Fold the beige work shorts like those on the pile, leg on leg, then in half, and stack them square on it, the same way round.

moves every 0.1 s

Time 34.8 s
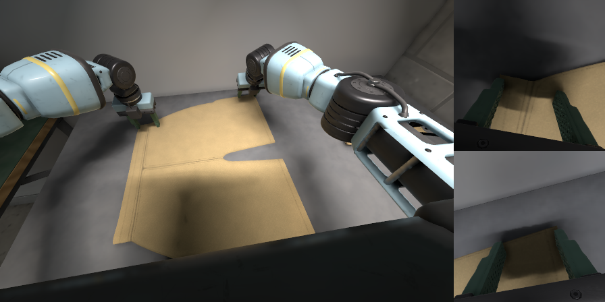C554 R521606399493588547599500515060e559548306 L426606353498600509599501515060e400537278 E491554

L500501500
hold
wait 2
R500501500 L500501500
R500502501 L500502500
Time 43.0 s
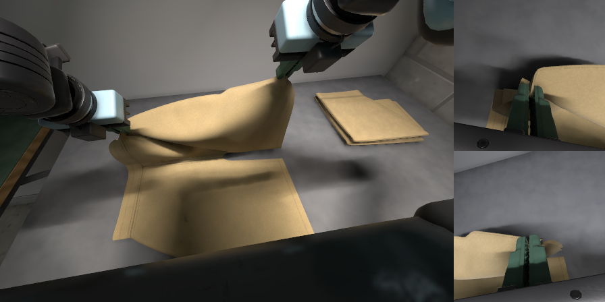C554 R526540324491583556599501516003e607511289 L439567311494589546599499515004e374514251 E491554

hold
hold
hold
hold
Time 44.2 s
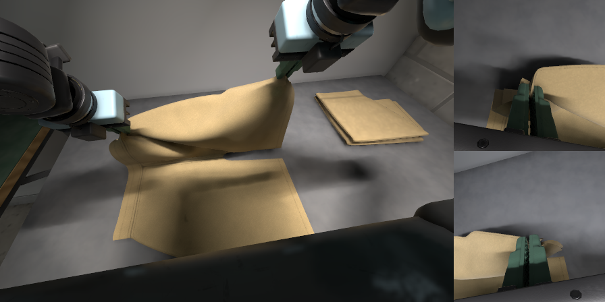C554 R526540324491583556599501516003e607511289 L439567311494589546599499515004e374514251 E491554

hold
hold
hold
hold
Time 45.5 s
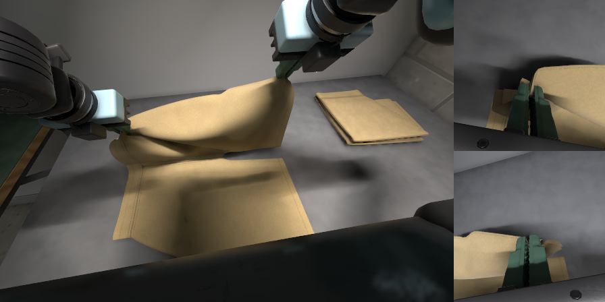C554 R526541325491583556599501516003e607511289 L439567311494589546599499515004e374514251 E491554

R499499504 L499499503 B496500500
R499499505 L500500505 B495500500
R500500505 L500500506e502498502 B494500500
R500500506 L499500506e502497501 B493500500
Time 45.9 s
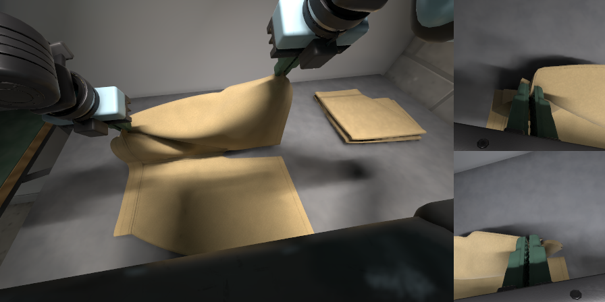C554 R526541327491583556599501516003e606512289 L439567313494589546599499515004e375514252 E491554

R499500508 L498499507 B492500500
R498500508 L499499508 B491500500
R498499509 L499500509 B491500500
R499499510 L499500510501500500500 B490500500
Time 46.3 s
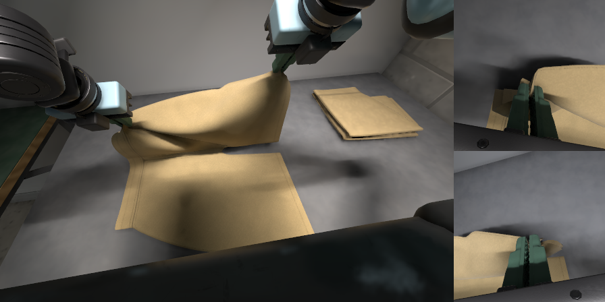C554 R525540330491583556599501516003e605512290 L438567317494589545599499515004e376514253 E491554

R498500511 L498500511 B489500500
R498500511 L498500511 B489500500
R498500511 L498500511 B488500500
R498500513 L498500513 B487500500
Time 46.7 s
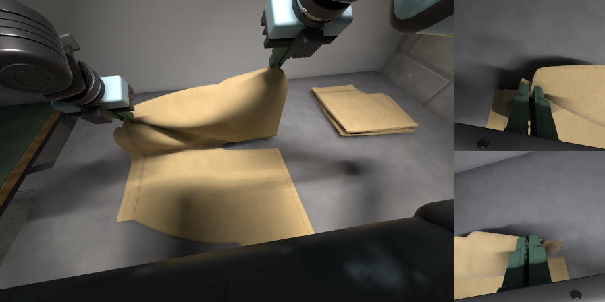C554 R524540335491583555599501516003e604513291 L438567322494589546599499515004e377514254 E491554

R498500513 L498499514 B486500500
R498499513 L498499513 B486500500
R498499514 L497500514 B485500500
R498500515 L497500515e506499506 B485500500
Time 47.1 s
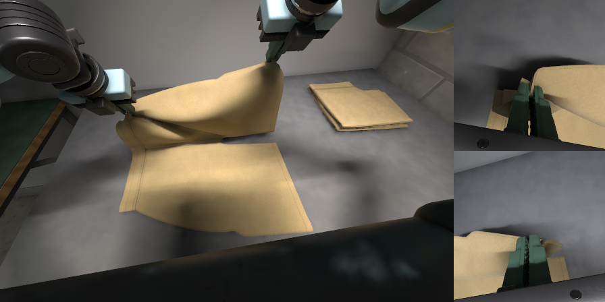C554 R523540341491583555599500516003e601514293 L437567328494589546599499515004e378515257 E491554

R498500515 L498500515e507496506 B485500500
R498500516 L498500515e506499506 B484500500
R498500516 L497500516 B483500500
R497499516e494497502 L497500516 B483500500
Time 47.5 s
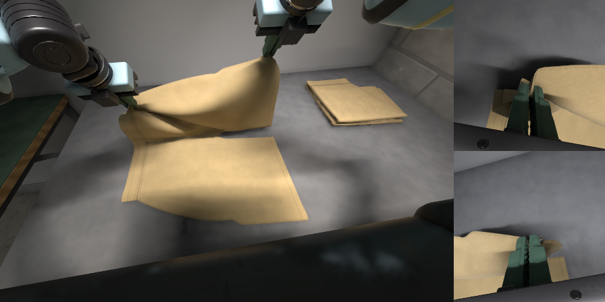C554 R522541348491583555599500516003e599514294 L436567335494589546599499515004e381515259 E491554

R497498516 L497499517 B483500500
R498500517 L497500517 B483500501
R498501517 L498500517 B483500501
R497500517 L498500517 B483500500
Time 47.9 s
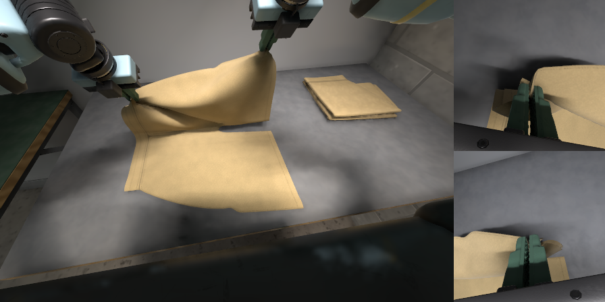C554 R521541356491583555599500516003e596514296 L434567342494589546599499515004e383516262 E491554

R497499517 L497500517 B483500500
R497499517 L497500517 B482500500
R498500517 L497499517 B482500500
R497500516 L498500516 B483500500
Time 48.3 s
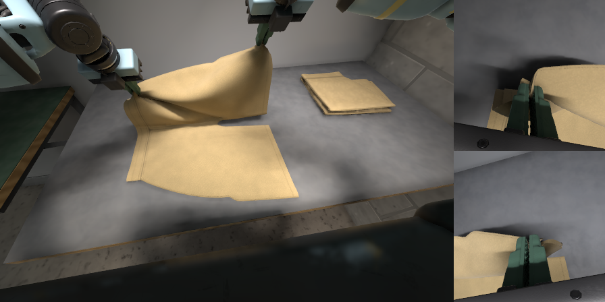C554 R520541363491583555599500516003e591515298 L433567350494589546599499515004e387517266 E491554

R498500517 L497500516e510498508 B483500500
R497500517 L497500517 B483500500
R498499516 L497499516 B484500500
R498499516 L498500515 B484500500
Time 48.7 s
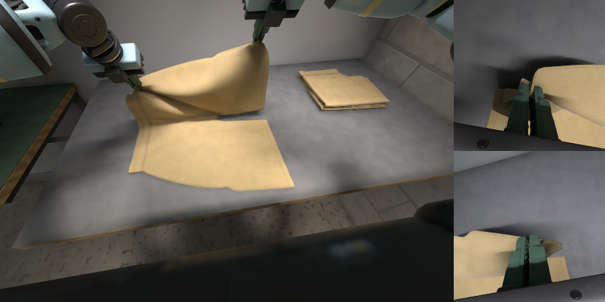C554 R519541370491583555599500516003e587515300 L432567357494589546599499515004e391518269 E491554

R497500516 L498500516 B484500500
R498500515 L497500515500500501500 B484500500
R498500514 L497500514 B485500500
R498500514 L498500514 B486500500
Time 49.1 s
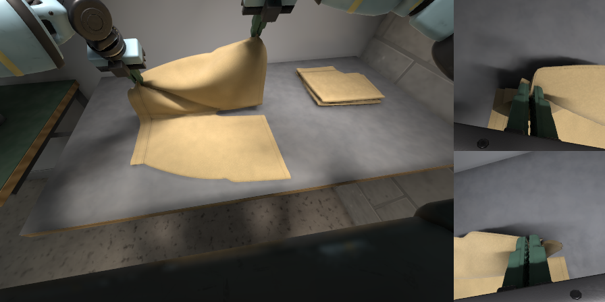C554 R518541377491583555599500516003e582516301 L431567363493589546599500515004e395519272 E491554

R497500514 L498500514 B486500500
R498500514e490498501 L497500513 B487500500
R498499512e491497500 L498499512 B487500500
R499499511 L498499512 B488500500
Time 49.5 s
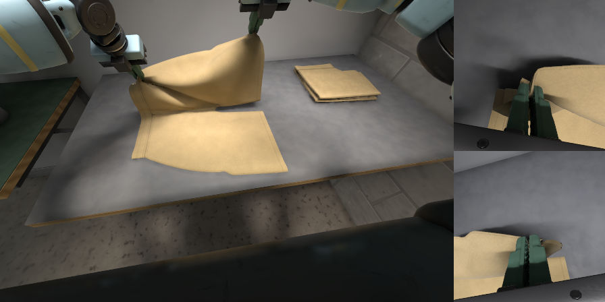C554 R517541383491583556599500516003e577516302 L430567369493589546599500515004e399520275 E491554

R498500511 L499500511 B489500500
R499501511 L498501510 B489500500
R498500510 L499501510 B490500500
R499499508 L498499509 B491500500
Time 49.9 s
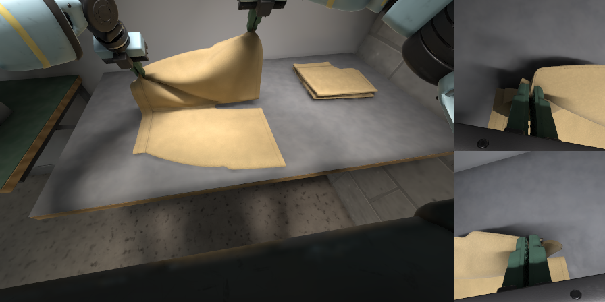C554 R516541387491583555599500516003e573516303 L430567374493589546599500515004e403522278 E491554

R499499508 L499499508 B492500500
R499501508 L499500507 B493500500
R499500506 L499500506 B493500500
R499500505 L499500506 B494500500
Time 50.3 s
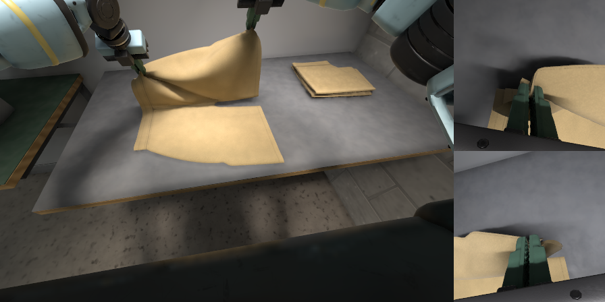C554 R516541390491583556599500516003e569516303 L429567377493589546599500515004e407523279 E491554

R499499504 L499500504 B495500500
R500500504 L499500503 B497500500
R500500503 L500500503 B498500500
R499500502 B498500500
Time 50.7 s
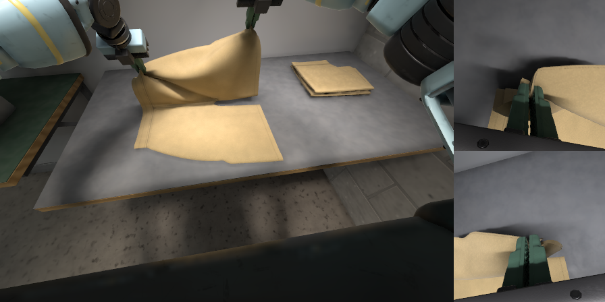C554 R516541392491583556599500516003e567516303 L429567379493588546599499515004e408523280 E491554

L500500501
hold
hold
hold
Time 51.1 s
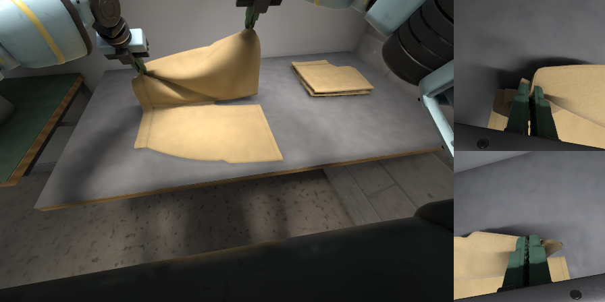C554 R516541392491583556599500516003e567516303 L429567379493588546599500515004e409523280 E491554

hold
hold
hold
L500500500
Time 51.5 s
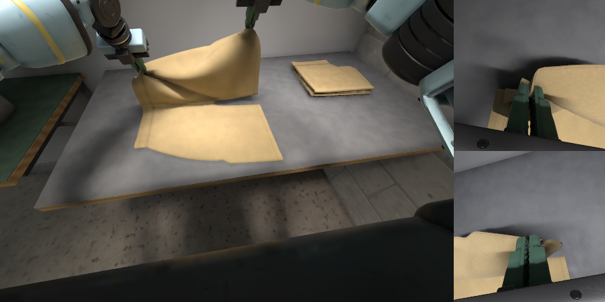C554 R516541392491583556599500516003e567516303 L429567379493589546599500515004e409523280 E491554

hold
hold
hold
hold
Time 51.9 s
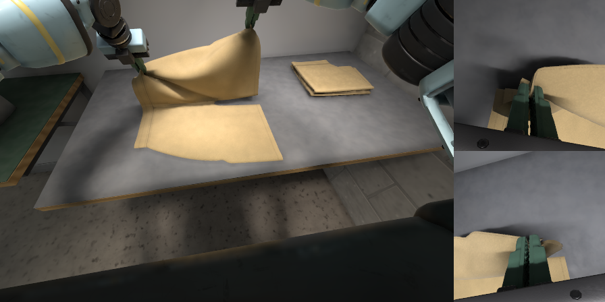C554 R516541392491583556599500516003e567516303 L429567379493589546599500515004e409523280 E491554

hold
hold
hold
R501500492502500500500 L501499496502500501500
R502501484504501500500 L502500491503500501500
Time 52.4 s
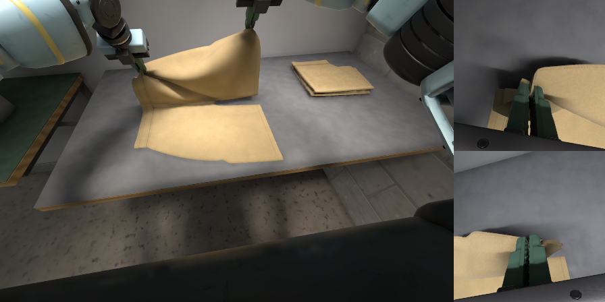C554 R516541391491582557599500516003e569516303 L429567378493588547599500515004e408523280 E491554

R504502478505501501500 L502500487504500501500
R504504476505500501500 L502502486504500500500
R504508475505500501500 L502503486504500500500
R504510474505500501500 L502504485505500501500
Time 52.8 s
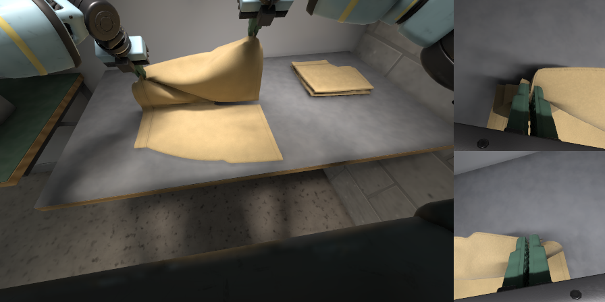C554 R517543381491577563599500515003e583518301 L430568373492585552599500515004e399522275 E491554

R505511473506500501500e529503492 L502505484505500501500
R505511472507500501500 L502506484505500500500
R504512471507500501500 L502507483506500500500
R505516471506500501500 L503508483506500501500e485499489
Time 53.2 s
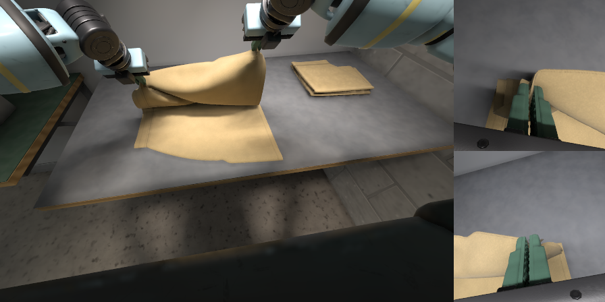C554 R519548369489570571599500515003e595520298 L431570366491580560599500515004e391522270 E491554

R505517471507500501500 L503509483506500501500e487499490
R505518471508500501500 L503509484506500501500
R505520471508500501500 L502510484507500501500
R504520472508500501500 L501510484507500501500
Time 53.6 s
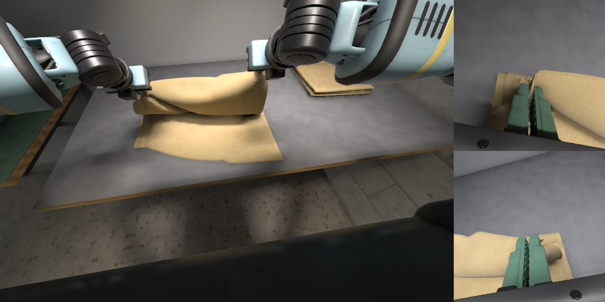C554 R521556356488561578599500515003e603526295 L432574358490573567599500515004e385523266 E491554

R504521473508500501500e511512495 L501511484507500501500e493505495
R505522474508501501500e509513496 L502512485507500501500e492506493
R505523475508501501500e506515498 L503512485507500501500e491511495
R504526476508500501500e506519498 L501514485507500501500e491514495
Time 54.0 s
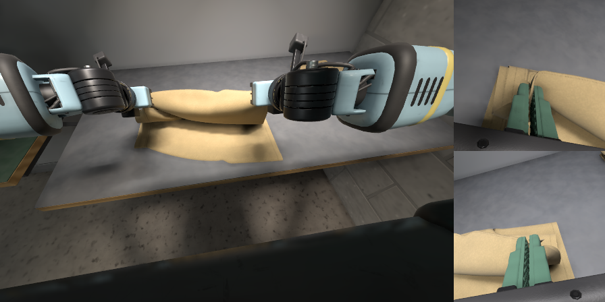C554 R523565345487551585599500515003e607532293 L433580352489566574599500515004e381527263 E491554

R504523478509500501500e502518499 L502511487507500501500
R504524478508500501500 L502512488507500501500
R503526480507500501500 L502514488506500501500
R503525482508501501500 L501512490506500501500
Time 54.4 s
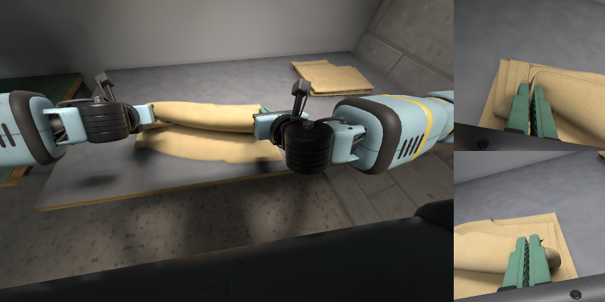C554 R525576335486540591599500515003e608541293 L434585346488557581599500515004e378532261 E491554

R503525484508501501500 L501513490506500501500
R503525485507500501500 L501513491506500501500
R502524487504500501500e497518499 L501512493504500501500
R502523489502500500500e496514500 L501512494502500501500
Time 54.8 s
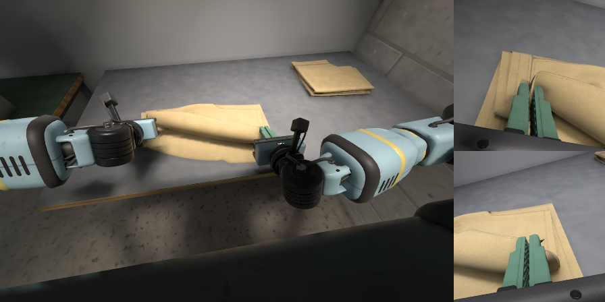C554 R526587329486530594599500515003e607551293 L434590343487551585599500515004e377538260 E491554

R502521492501500500500e497513499 L501511495
R502520493e498513498 L500511496
R501518495e497510499 L500509498
R501516497 L500509498
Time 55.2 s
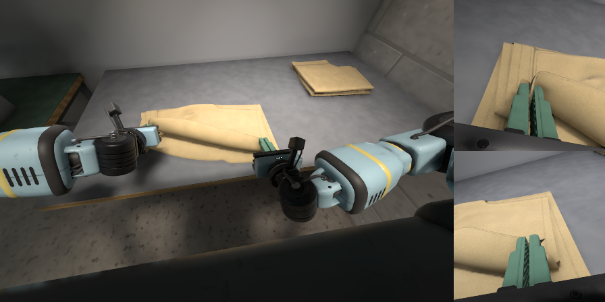C554 R526595326485529594599500515003e606556292 L434595341487550586599500515004e377541260 E491554

R500509499
hold
R500501500
hold
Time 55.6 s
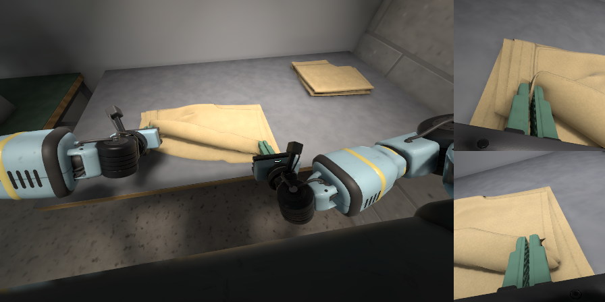C554 R526598325485529594599500515003e605557292 L434596341487550585599500515004e378542260 E491554

hold
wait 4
R500493503 L499498503502500500500
R499487507 L499495505503500500500e501497501
R498483510501501500500 L499493507503500500500
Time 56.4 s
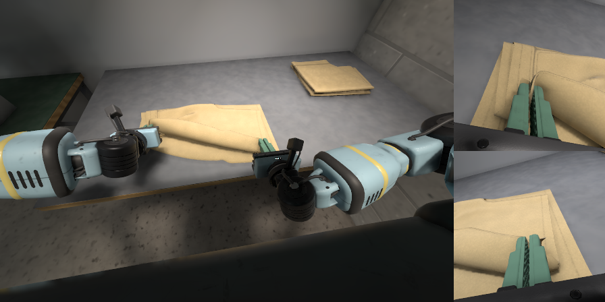C554 R526595327485530594599500515003e606556292 L434595342487548587599500515004e378541261 E491554

R498480512 L499491508503500500500
R498479514502500500500 L499491509504500500500
R498477516502500501500e502485502 L499489510505500501500
R497477518504500501500e500485503 L498489510505500501500
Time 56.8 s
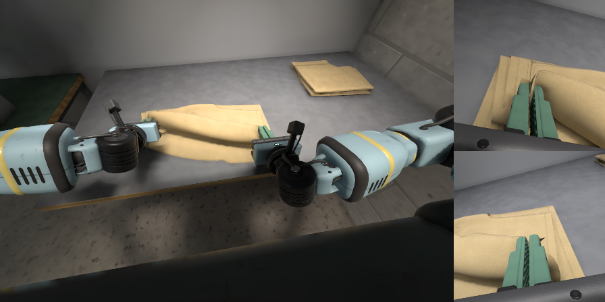C554 R525586333486527595599500515003e606551293 L434591345487543589599500515004e378541261 E491554

R497475520507500501500e499489502 L498488511506500501500
R496475522510500501500e499493502 L498487512507500501500
R496475524513500502500e496494503 L498487512508500501500
R496474525515500503500e497495503 L498487513508500501500
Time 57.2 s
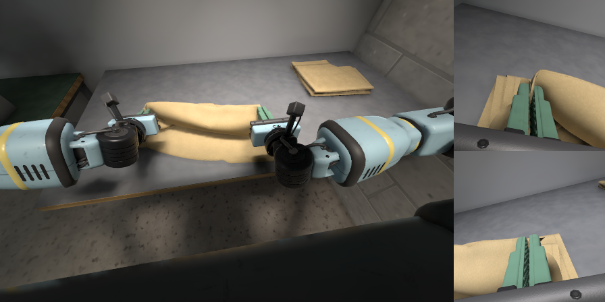C554 R523575342486513598599500515003e605547294 L433585351486534593599500515004e379541262 E491554

R496473525515500503500e496496503 L498487513508500501500
R496473525515500502500e496497503 L498487513509500501500
R496474525515500502500e494496504 L498487513509500502500
R496474525514500502500 L498487513510500502500
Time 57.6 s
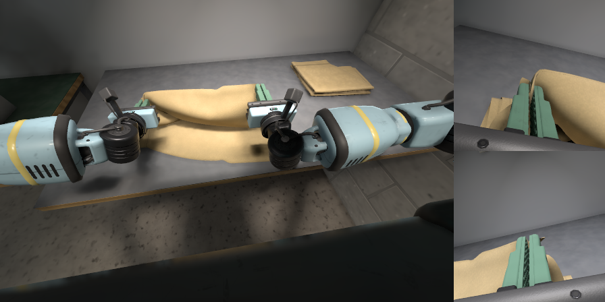C554 R522564353485490598599500515003e603545296 L432580356485522597599500515004e380541263 E491554

R496475525513500502500 L498487513511500501500
R497476523513500502500 L498488513511500501500
R497477522513500502500e491496505 L499488512510500502500e506503505
R497478521512500502500 L499489511510500502500e506502505
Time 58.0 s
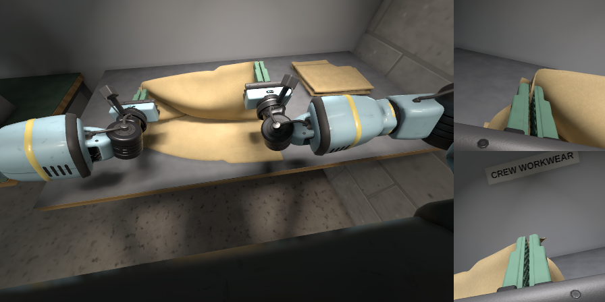C554 R520553363486471595599500515003e600544297 L431574362485506599599500515004e382544265 E491554

R496479520511500502500 L498490510510500501500e505503504
R497482518510500502500 L498492509509500501500
R498484516510500501500 L499492509508500501500
R499486514509500501500 L500492508508500501500
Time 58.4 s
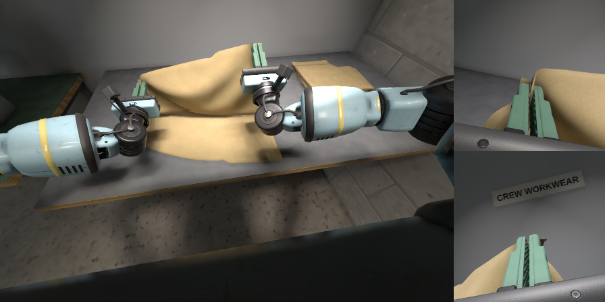C554 R519545372486456589599500515003e595543300 L431571366485492599599499515004e384546266 E491554

R498488512507500501500 L500493506507500501500
R499493507504500501500 L500497503504500501500
hold
L500500500
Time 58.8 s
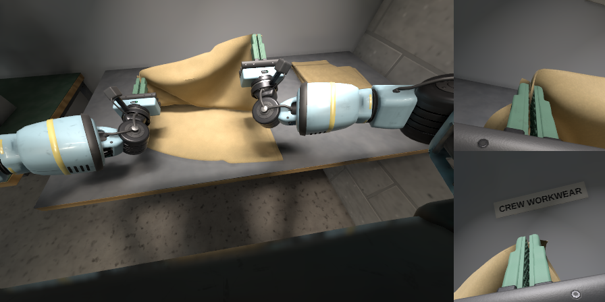C554 R518542375487450586599500515003e593544300 L431569368485486598599500515004e385547267 E491554

hold
hold
hold
hold
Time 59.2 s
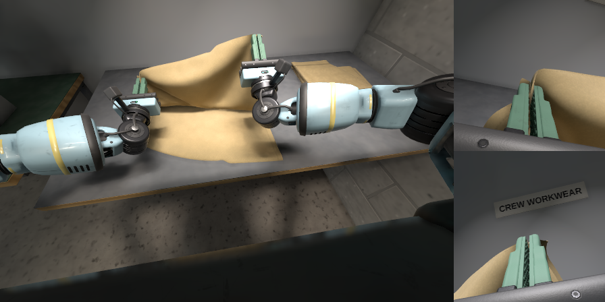C554 R518542375487450586599500515003e593544300 L431569368485486598599500515004e385547267 E491554

R500499500
hold
hold
R500500500
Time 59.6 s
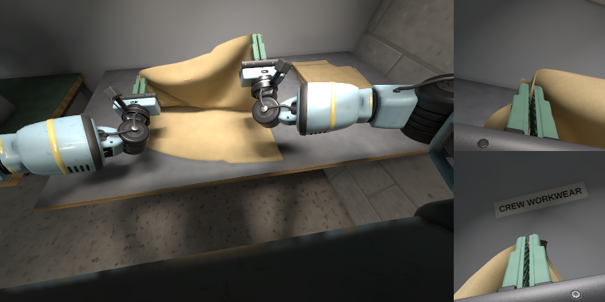C554 R518542375487450586599500515003e593544300 L431569368485486598599500515004e385547267 E491554

hold
hold
hold
hold
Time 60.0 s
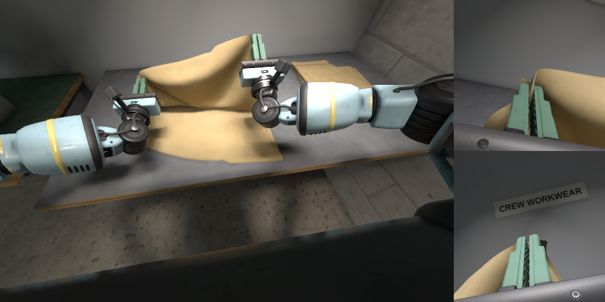C554 R518542375487450586599500515003e593544300 L431569368485486598599500515004e385547267 E491554

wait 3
L499500500
R502500500 L498500500
R504500501 L497500500
R504500501 L497500499
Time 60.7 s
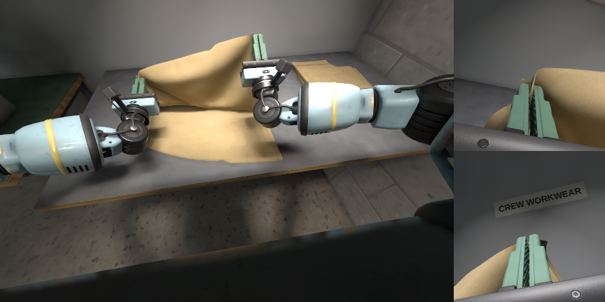C554 R519542375487450586599500515003e594544300 L430569368485486598599500515004e385547267 E491554

R504500501 L496500499
R504500500 L496500499
R504499500 L496500500
R504499501 L497499500
